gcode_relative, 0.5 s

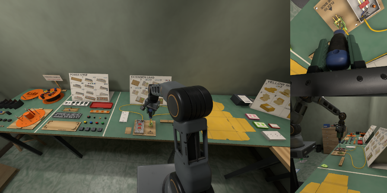R 483 93 192, -15 9 -99, 56 83 -1, 31. Base. Camera 24 161 745, 75 -4 -65, -6 -100 0

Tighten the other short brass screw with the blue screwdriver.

G91 G1 X-1.2 Y0.0 Z-0.1 A-0.4 B0.1 C-63.9 S21.9
